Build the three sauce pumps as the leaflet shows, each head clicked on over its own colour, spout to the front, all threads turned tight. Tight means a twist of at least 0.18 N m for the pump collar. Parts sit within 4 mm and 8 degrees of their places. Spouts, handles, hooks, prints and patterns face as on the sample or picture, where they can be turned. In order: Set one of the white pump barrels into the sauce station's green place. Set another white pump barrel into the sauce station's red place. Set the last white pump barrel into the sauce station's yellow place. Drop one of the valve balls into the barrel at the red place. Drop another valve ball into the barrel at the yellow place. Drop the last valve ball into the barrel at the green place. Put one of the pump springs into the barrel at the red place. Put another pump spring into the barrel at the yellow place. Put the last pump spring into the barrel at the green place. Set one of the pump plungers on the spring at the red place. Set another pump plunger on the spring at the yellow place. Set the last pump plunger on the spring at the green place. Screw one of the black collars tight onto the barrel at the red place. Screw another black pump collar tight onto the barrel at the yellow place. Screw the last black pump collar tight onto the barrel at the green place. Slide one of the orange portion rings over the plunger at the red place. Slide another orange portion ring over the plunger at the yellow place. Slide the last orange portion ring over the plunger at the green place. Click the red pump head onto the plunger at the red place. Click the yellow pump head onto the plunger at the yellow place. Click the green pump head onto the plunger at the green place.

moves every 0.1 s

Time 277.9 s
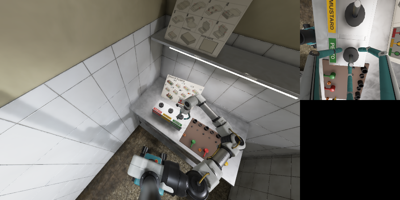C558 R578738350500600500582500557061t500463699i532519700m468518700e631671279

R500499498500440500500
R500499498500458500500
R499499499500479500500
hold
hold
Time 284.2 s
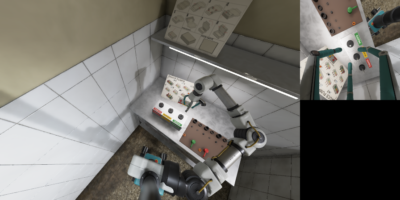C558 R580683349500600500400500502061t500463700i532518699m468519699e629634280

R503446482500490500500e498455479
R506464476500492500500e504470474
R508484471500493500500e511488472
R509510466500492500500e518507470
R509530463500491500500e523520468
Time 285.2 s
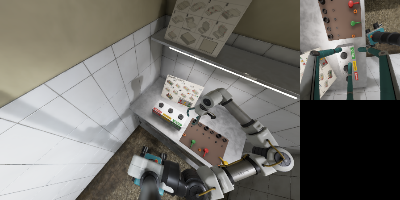C558 R587694325500600500404500472061t500463700i532518699m468519699e641635257

R504561479500489500500
R503562482500489500500
R503562483500489500500
R502562485500488500500
R502563487500488500500
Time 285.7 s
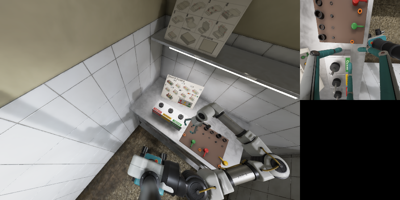C558 R589722318500600500410500456061t500463700i532518699m468519699e645647249

R502564489500489500500
R501563491500489500500
R500561493500489500500e501518498
R499557495501490500500
R499545496501492500500
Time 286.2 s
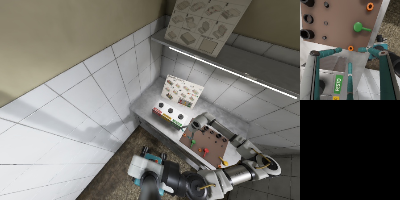C558 R590751314500600499419499441061t500463700i532518699m468519699e645657249

R499532498501495500500
R499517499
R499507499500499500500
hold
hold
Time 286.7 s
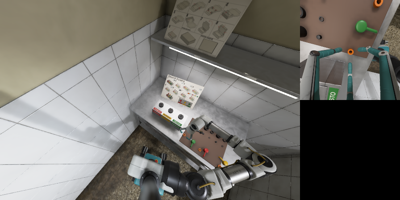C558 R590760314500600500422499437061t500463700i532518699m468519699e645660249

hold
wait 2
R498509499t500505500i496499501m504497500
R498519499
R498524499t500505500i496498500m504497500
R499522500t500503499i497498499m503499499
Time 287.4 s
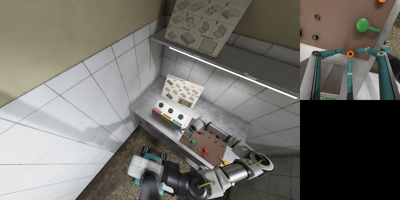C558 R590766313500600499422499437052t500468700i528517700m472516700e644662251

R499514499t500508498i492495498m508495498
Rt500502500i498499500m502499500
Rt500499501i501500501m499501501
Rt500496501
hold
Rt500503500i497499500m502498500
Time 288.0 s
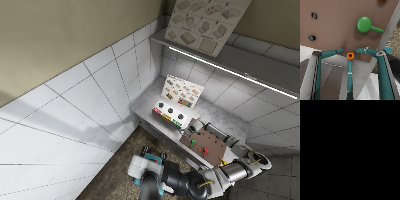C558 R590769313500600500422499437048t500469700i526515700m473516700e644663251

Rt500505500i495498500m504497500
Rt500505500
Rt500505500i496497500m504498500
Rt500505500i496497500m504498500
Rt500505500i496497500m504498500
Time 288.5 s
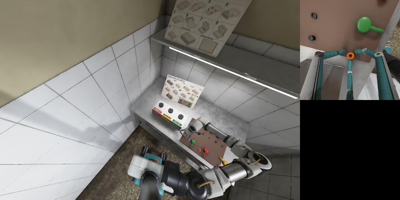C558 R590769313500600500422499437034t500477700i520511699m479512699e644663251

Rt500505500i496498500m504498500
Rt500505500i496498500m504498500
Rt500505500i496498500m504498500
Rt500505500i496498500m504498500
Rt500505500i496498500m504498500
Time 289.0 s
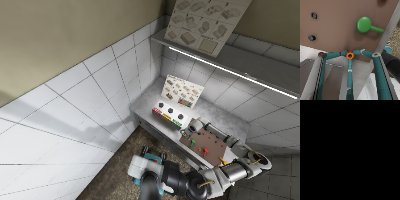C558 R590769313500600500422499437022t500484700i515509700m484509700e644663251

Rt500503499i496498499m504498499
Rt500506497i491495496m509494496
Rt500507496i489493495m511493495
Rt500507497i490494496
R499492500i491495497
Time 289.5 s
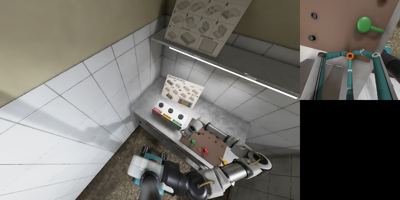C558 R590769313500600500422499437019t500485698i514507699m485509699e644663251

R499483500
R499468500
R498455500e504483488
R495443503e502479493
R491438507500500499500e500477501
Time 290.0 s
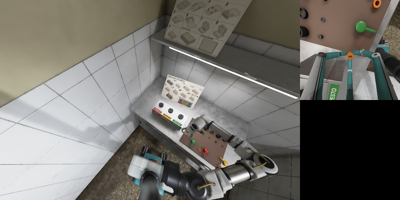C558 R590754314500600500422500437019t500485698i514508699m485509699e645658249

R482440517
R474445526
R467452535
R462457540
R459463542
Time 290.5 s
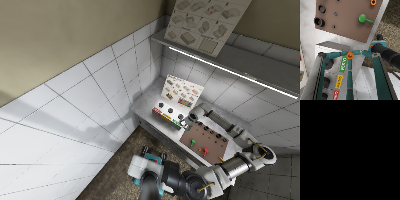C558 R579731326500600500422500437019t500485698i514508699m485509699e640649263

R458467544
R457471545e471485550
R456474547e467484549
R456477548
R456479548
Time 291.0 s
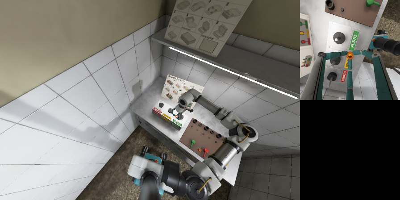C558 R561718346500600499422500437019t500485698i514508699m485509699e625642287

R455483549
R455486549
R457492549
R461497546
R469502537
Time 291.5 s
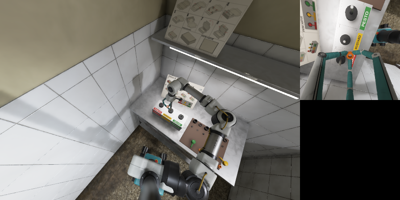C558 R542713368500600499422500437019t500485698i514508699m485509699e605640306

R479505526t500507499i490496497
R489504514
hold
hold
hold
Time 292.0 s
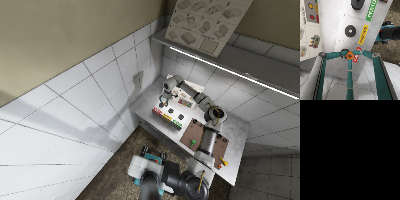C558 R537715375500600500422500437019t500486699i513508699m484509699e598641310

hold
hold
hold
R495500505
R492502511
R488504518
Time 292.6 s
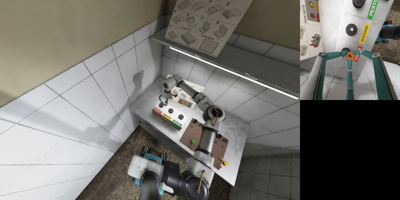C558 R536715377500600500422500437019t500486699i513508699m484509699e596642312

R487506521
R488508519
R491511513
R495511507
R497510502
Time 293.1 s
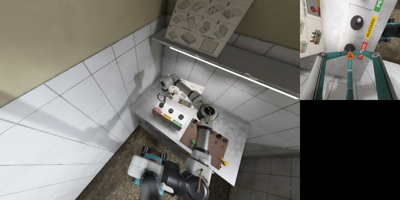C558 R532720384500600500422500437019t500486699i513508699m484509699e589644315

R499509500501500500500
R499508499i491495497m511495497
R499505499
hold
hold
hold
